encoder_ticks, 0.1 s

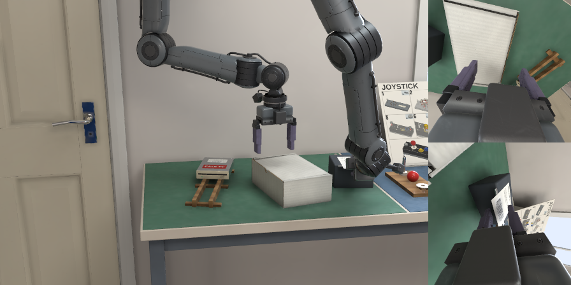R joints 20 25 -81 41 20 36 -44, 444 -144 81, 58 73 -37, 23 29 93, 36. L joints -6 8 -52 94 0 -84 -55, 239 -12 148, 0 0 -100, -95 30 0, 94. Torso joints 775. Base. Camera -772 -1145 584, 55 79 -27, 81 -58 -2
2272,2330,1122,2516,2276,2456,1546,36,1978,2141,1456,3115,2042,1095,1425,94,775,0,0,2048

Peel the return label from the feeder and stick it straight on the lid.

2272,2331,1122,2517,2276,2455,1546,0,1978,2140,1456,3115,2042,1095,1425,94,775,0,0,2048
